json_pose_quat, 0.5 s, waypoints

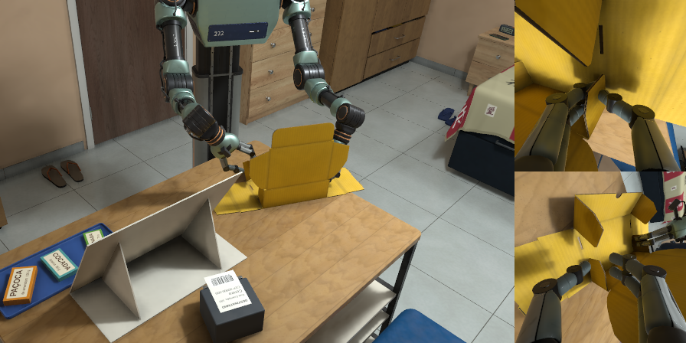R 608 -133 107, 1 65 -76, 19 74 64, 26, tips 0 -23 146, 12 21 147, -12 21 147. L 656 123 31, 22 -41 -88, 13 91 -40, 0, tips 0 5 143, 12 -9 147, -12 -9 147. Base. Camera 1807 -627 955, -76 34 -56, 36 93 7
{"right": {"position": [0.608, -0.133, 0.107], "rotation": [0.029, -0.091, -0.933, -0.347], "gripper": 0.026, "thumb": [0.000, -0.023, 0.146], "index": [0.012, 0.021, 0.147], "middle": [-0.012, 0.021, 0.147]}, "left": {"position": [0.656, 0.123, 0.031], "rotation": [0.122, 0.039, 0.970, -0.209], "gripper": 0.000, "thumb": [0.000, 0.005, 0.143], "index": [0.012, -0.009, 0.147], "middle": [-0.012, -0.009, 0.147]}, "base": [0.000, 0.000, 0.000]}

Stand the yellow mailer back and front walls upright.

{"right": {"position": [0.608, -0.140, 0.076], "rotation": [0.156, -0.372, -0.843, -0.356], "thumb": [0.000, -0.022, 0.146]}, "left": {"position": [0.656, 0.124, 0.022], "rotation": [0.117, 0.039, 0.971, -0.207], "thumb": [0.000, 0.000, 0.142], "index": [0.012, 0.009, 0.138], "middle": [-0.012, 0.006, 0.140]}, "base": [0.000, -0.001, -0.001]}
